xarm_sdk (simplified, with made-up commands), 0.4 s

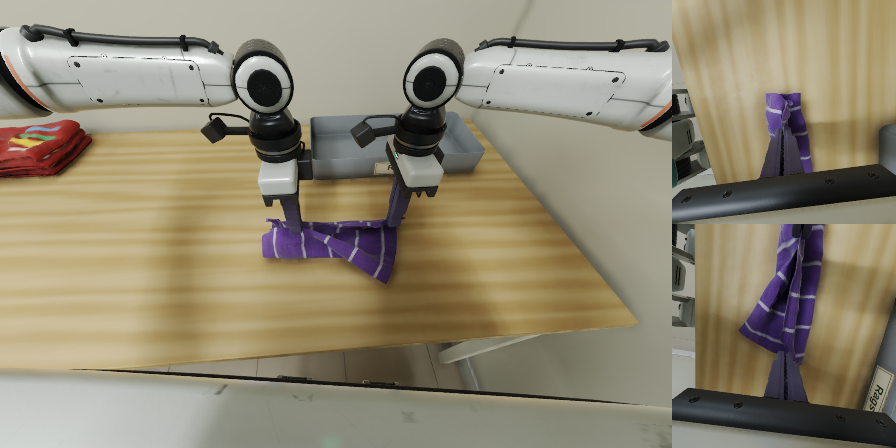R 442 -100 68, -5 -1 -100, 99 13 -5, 2. L 413 98 72, -5 -1 -100, 99 12 -5, 2. Base. Head 3 53. Camera 144 4 435, 60 3 -80, 5 -100 0
right.set_servo_cartesian([442.4, -99.8, 67.9, -176.9, 0.2, 97.2])
right.set_gripper_position(12)
left.set_servo_cartesian([413.2, 98.1, 71.9, -177.0, 0.1, 97.2])
left.set_gripper_position(15)
base.move(0.0, 0.0, 0.0)
head.move(3.0, 52.7)

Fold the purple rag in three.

right.set_servo_cartesian([441.2, -100.8, 66.8, -176.7, 0.2, 97.1])
right.set_gripper_position(0)
left.set_servo_cartesian([411.7, 97.4, 70.9, -177.1, 0.1, 97.2])
left.set_gripper_position(0)
head.move(3.0, 52.6)
